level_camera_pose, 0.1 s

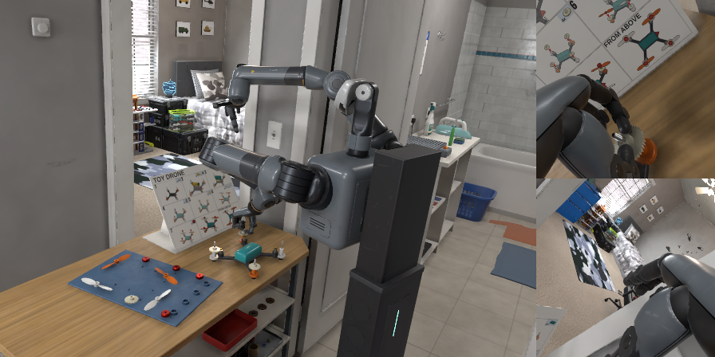R -109 357 1726, 11 90 41, -30 -37 88, 96, tips 17 -13 122, 29 106 123, 6 107 125, -18 107 121. L -34 776 1594, -2 100 1, 80 2 -60, 4, tips 17 -31 108, 25 -58 109, 6 -44 68, -13 -41 61. Base. Camera 828, 3 32 95, 100 -8 0
R473589682511590541470463588096t500500500i500500500m500500500r500500500 L492694648498600501580502440004t500500500i500500500m500500500r500500500 B500500500

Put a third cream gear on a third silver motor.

L492695648498600501580502440000t501497499i500503499r500499499
